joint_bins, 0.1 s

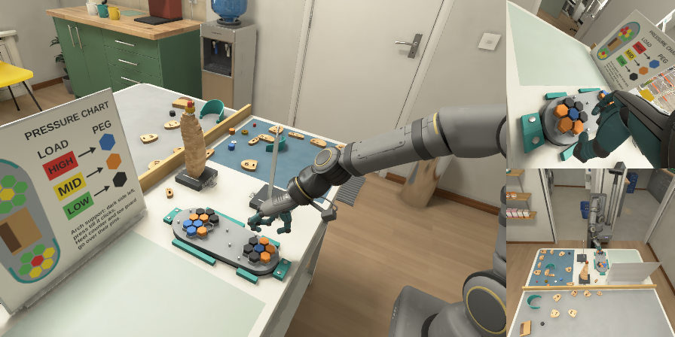R joints 48 15 33 120 48 28 -87, 479 -30 67, 4 3 -100, 86 51 5, 22, tips 14 15 91, 14 63 91, 5 36 62. Torso joints 514. Base. Camera 301 436 596, 36 -73 -58, -87 -48 7

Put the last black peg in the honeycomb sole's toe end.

128 123 127 126 125 134 133 69 128 128 128 128 128 128 128 128 128 128 128 128 128
